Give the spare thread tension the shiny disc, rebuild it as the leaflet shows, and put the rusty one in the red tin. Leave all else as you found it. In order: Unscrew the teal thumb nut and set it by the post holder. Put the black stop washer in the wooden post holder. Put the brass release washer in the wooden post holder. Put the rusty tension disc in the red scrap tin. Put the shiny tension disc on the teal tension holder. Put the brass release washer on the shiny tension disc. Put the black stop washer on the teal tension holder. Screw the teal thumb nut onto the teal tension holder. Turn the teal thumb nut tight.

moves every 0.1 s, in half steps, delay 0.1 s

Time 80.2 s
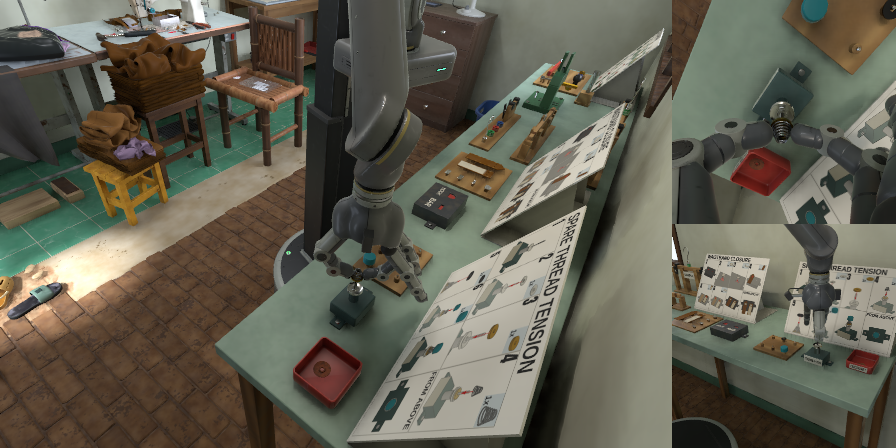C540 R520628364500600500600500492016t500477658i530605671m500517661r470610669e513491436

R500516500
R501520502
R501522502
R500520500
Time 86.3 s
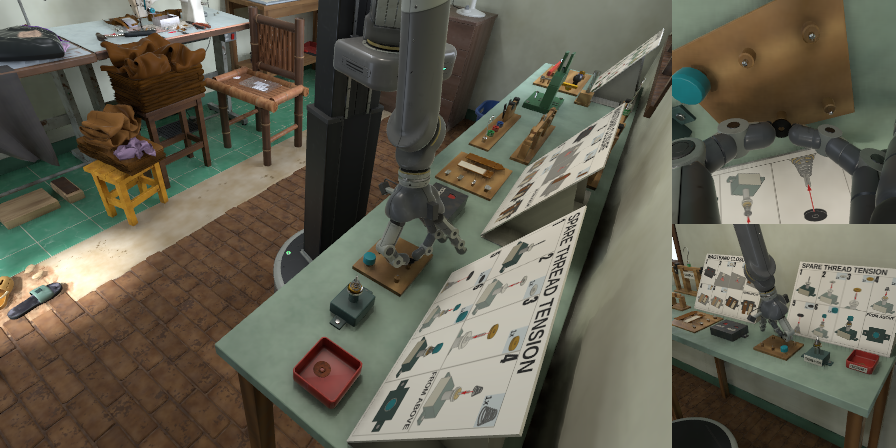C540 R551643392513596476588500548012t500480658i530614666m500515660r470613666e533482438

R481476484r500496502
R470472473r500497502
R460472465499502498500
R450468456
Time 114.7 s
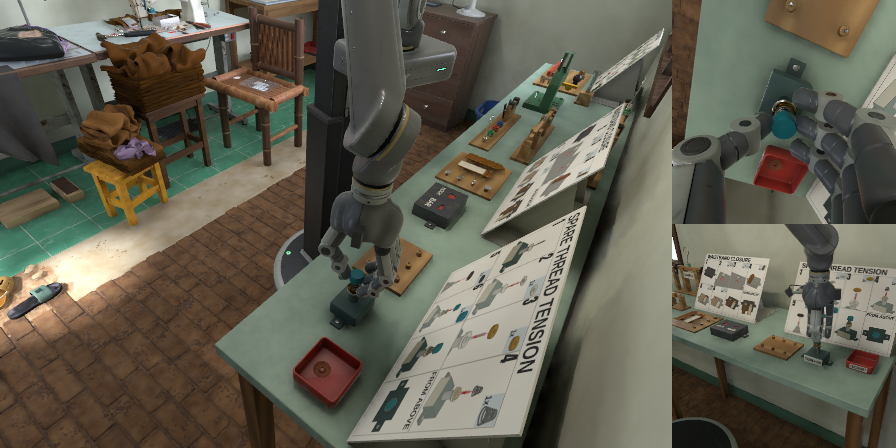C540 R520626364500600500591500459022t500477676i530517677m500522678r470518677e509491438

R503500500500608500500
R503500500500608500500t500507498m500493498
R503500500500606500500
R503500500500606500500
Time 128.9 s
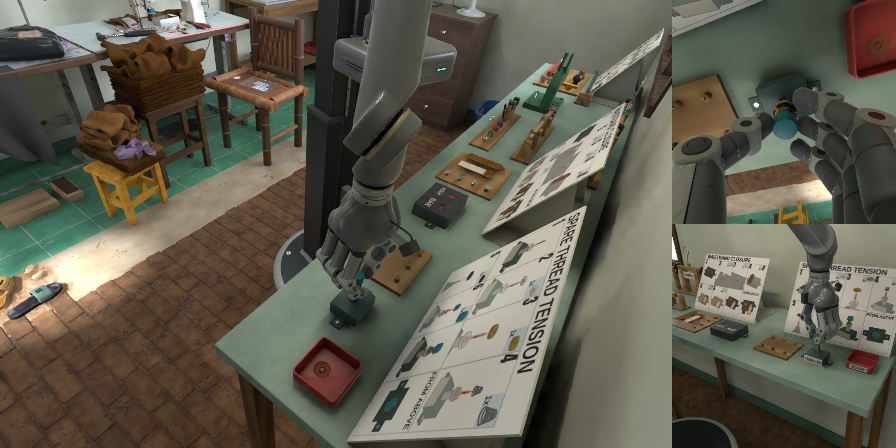C540 R520626364500600500412500452022t500478676i530517677m500523678r470519677e532488434

R500500503501608502500t500506498i500499500m500491498r500499500
R500500500500608503500
R500500500498608501500
R499498498500606500500
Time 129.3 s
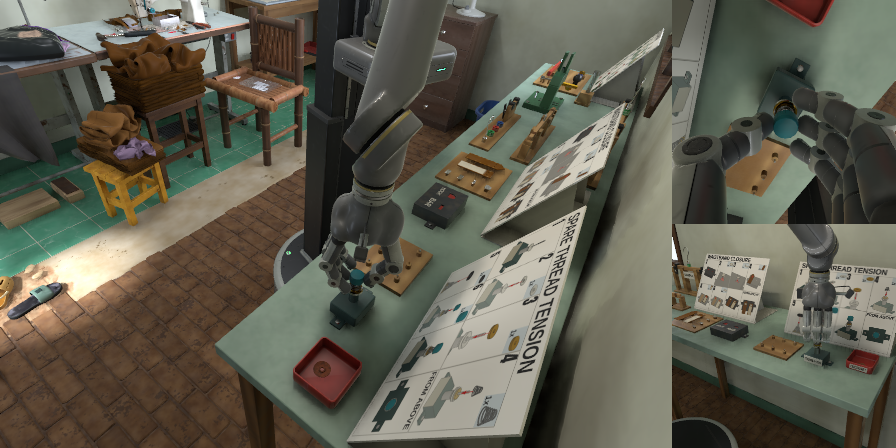C540 R520627365500600500406500533022t500478676i530516677m500523679r470518677e542489433

R497500500500606500500e537512495
R497500500498608501500
R496500501500608500500
R497500500500588500500t500504499m500495499
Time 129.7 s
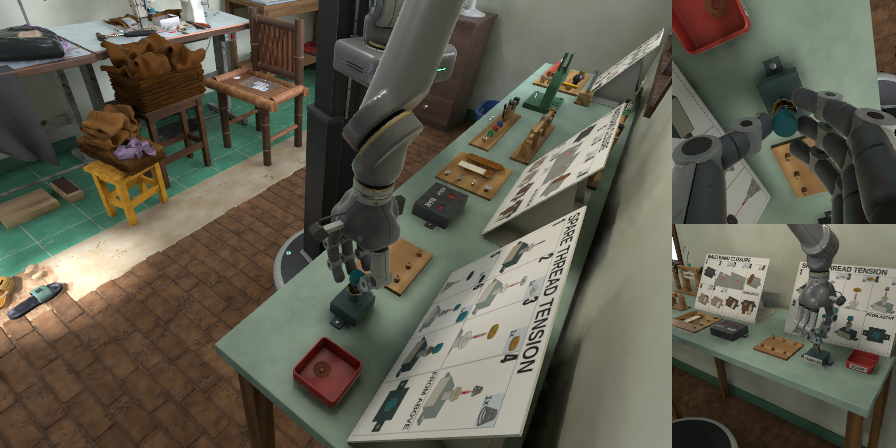C540 R520626364500600500460500592022t500478676i530516677m500523679r470518677e551491432

R494500500501546502500t500501500m500501500
R493500501501514502500t500499500i500502500m500502500r500502500
Rt500497500i500503500m500503500r500503500
Rt500496500i500505500m500504500r500505500
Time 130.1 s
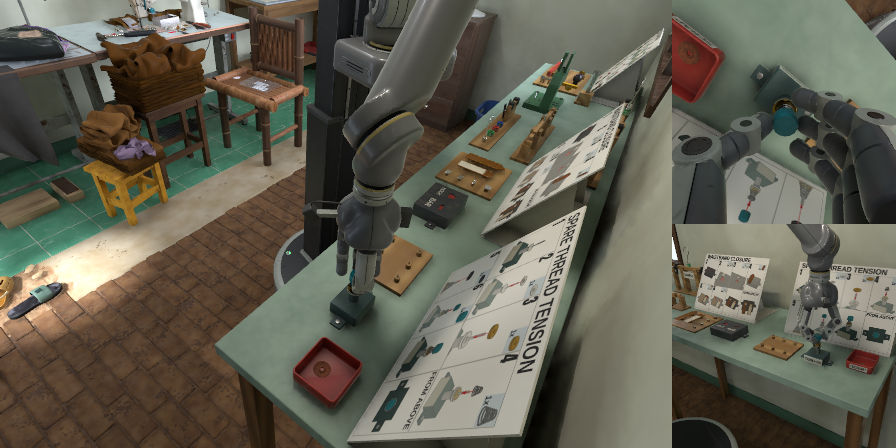C540 R520626364500600500501500600024t500477676i530516677m500524679r470518677e557494431

Rt500496500
R501500502i500503500m500502500
Ri500504501r500502501
Ri500504501m500499500r500503501
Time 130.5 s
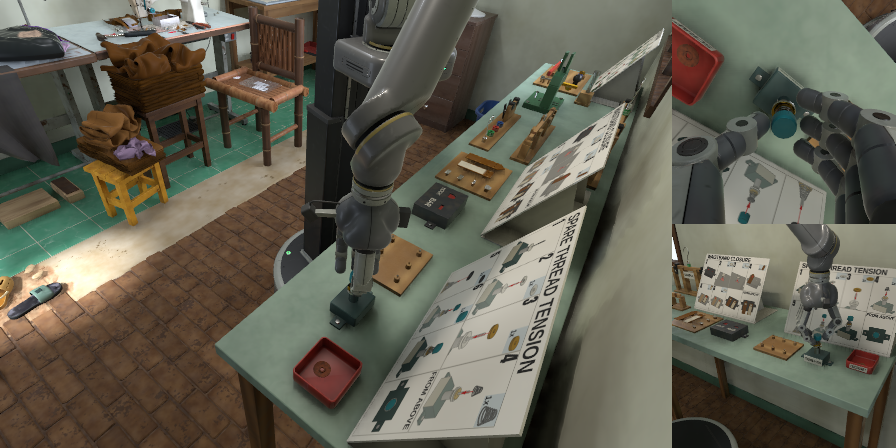C540 R520626364500600500501500600031t500473676i530521677m500527679r470523677e557494431

Ri500504501m500499499
hold
R501500502
hold
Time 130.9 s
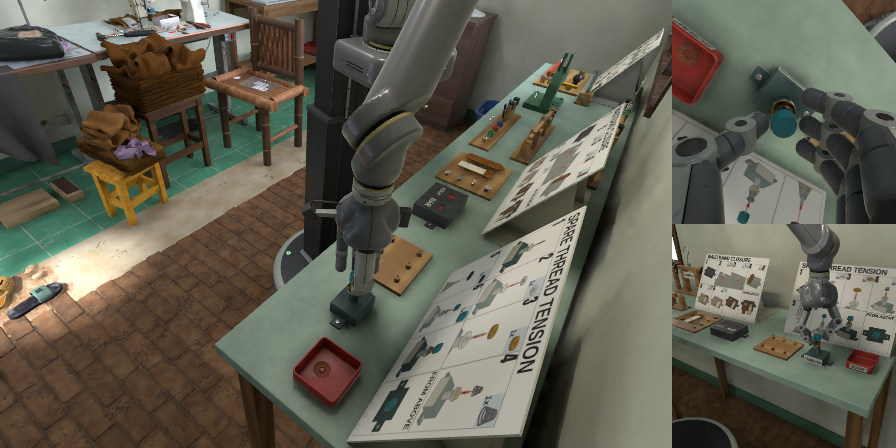C540 R520626365500600500501500600031t500472676i530525678m500526678r470525678e557494431

Rr500501500
R500498500t500497500i500503500m500503500r500504500
R500486500t500488500i500512500m500511500r500512500
R500472500t500486500i500515500m500514500r500514500
R501458510497500500500
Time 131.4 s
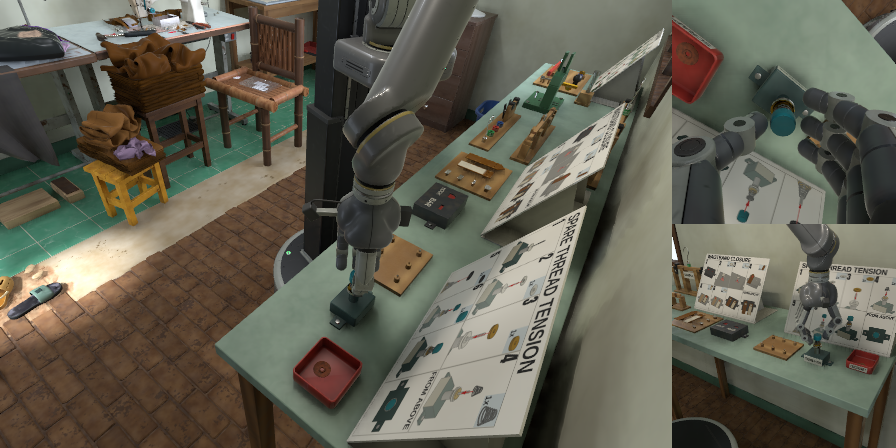C540 R520625365500600500501500600037t500469676i530529678m500530678r470530678e557493432

R502450521493500501500i500506500
R505444540488500502500
R509442558484500503500e500416571
R510442570479500502500
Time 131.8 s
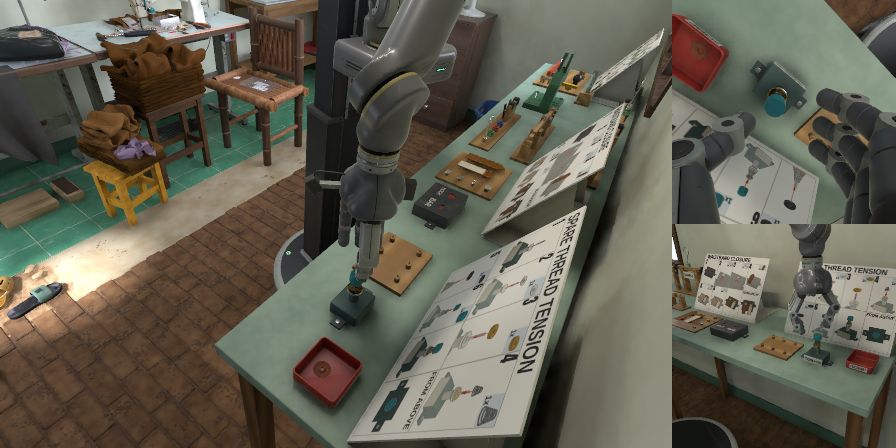C540 R521615369499600495501505600059t500458676i530540678m500540678r470540678e558482440

R509442576477500504500
R509446576479500502500
R512450573481500503500
R509460566484500503500
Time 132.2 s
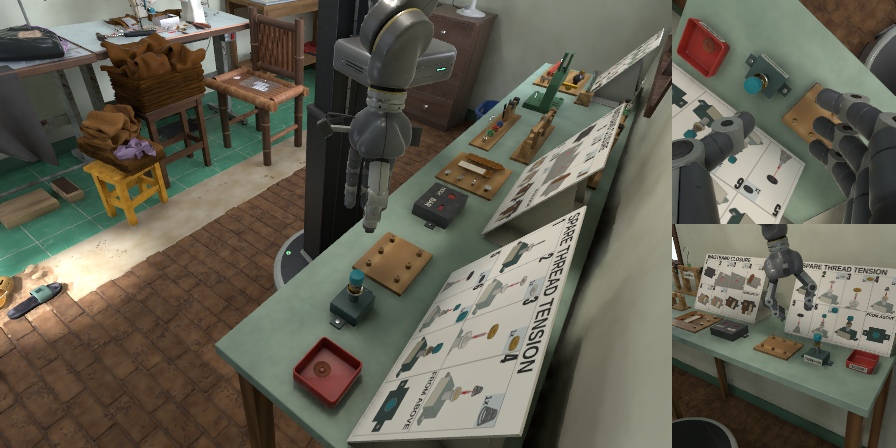C540 R523602385497597477500523597060t500458676i530540678m500541678r470540678e555463461

R505468556488500502500
R505480543493500501500
R505490530496500501500
R501496517
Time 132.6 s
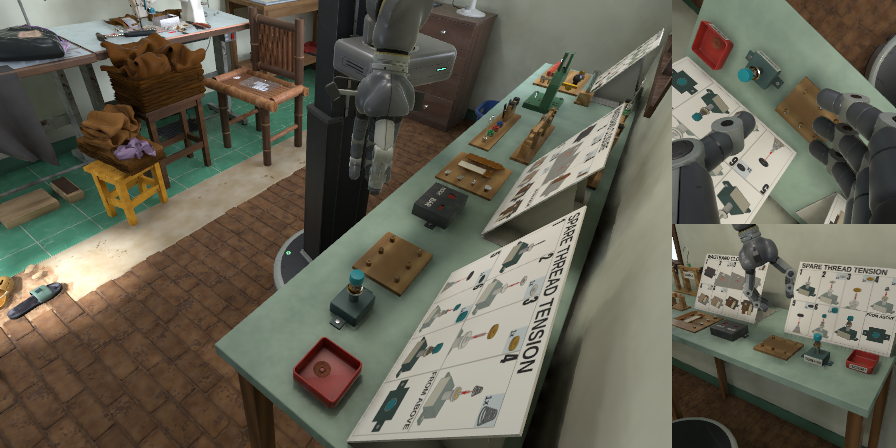C540 R525594398496594467500533594060t500458676i530540678m500541678r470540678e551453479

hold
hold
hold
hold
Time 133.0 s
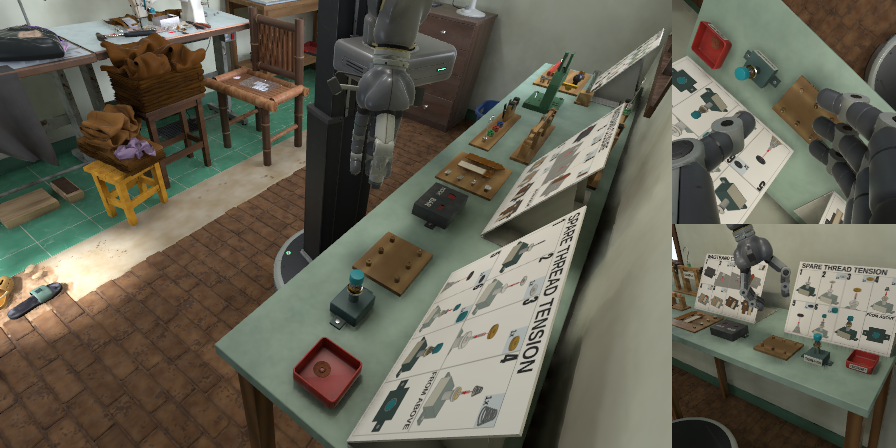C540 R525594400495594466500534594060t500458676i530540678m500541678r470540678e550452481

hold
hold
hold
hold
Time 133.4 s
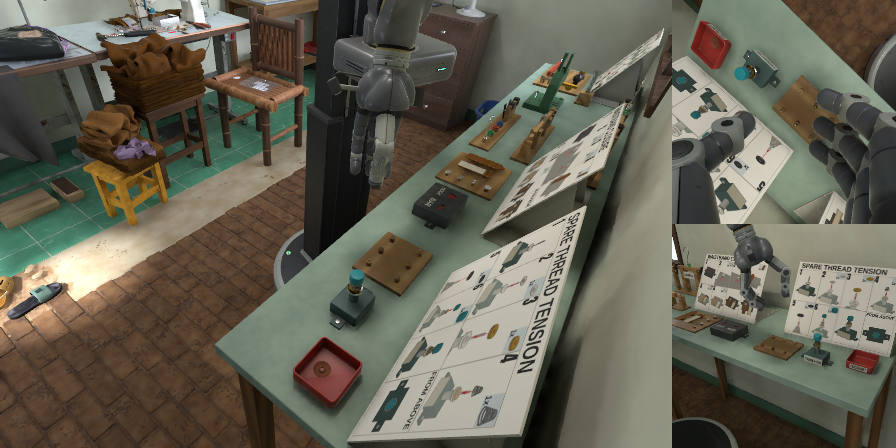C540 R525594400495594466500534594060t500458676i530540678m500541678r470540678e551452481

hold
hold
hold
hold
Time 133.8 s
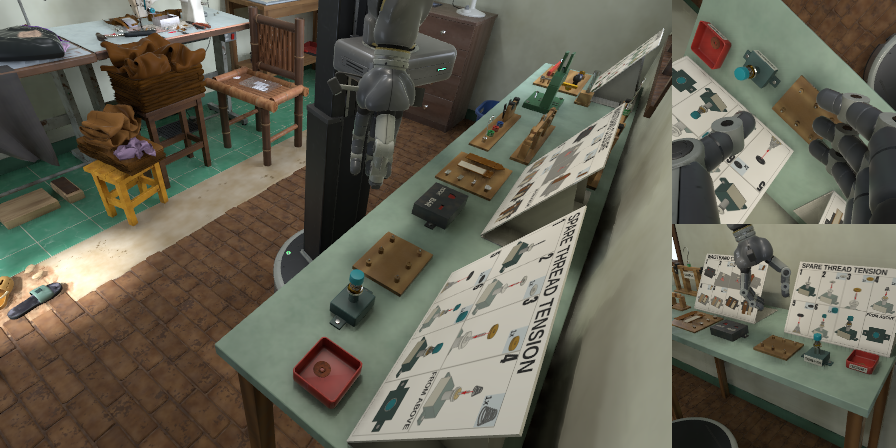C540 R525594400495594466500534594060t500458676i530540678m500541678r470540678e551452481

done
